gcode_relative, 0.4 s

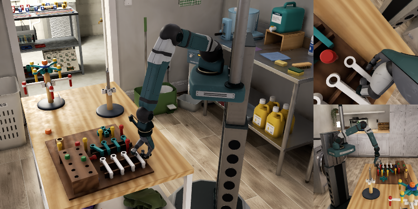R 358 404 34, 48 36 -80, -64 -48 -60, 14, tips 17 26 106, 17 67 107, 6 44 75. Base. Camera 62 1657 978, 14 -88 -46, -99 -16 0

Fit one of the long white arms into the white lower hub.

G91 G1 X0.0 Y0.0 Z0.0 A0.0 B0.0 C0.0 S7.4
M100 (thumb) 1.0 3.7 0.1
M100 (index) 0.3 -5.9 0.1
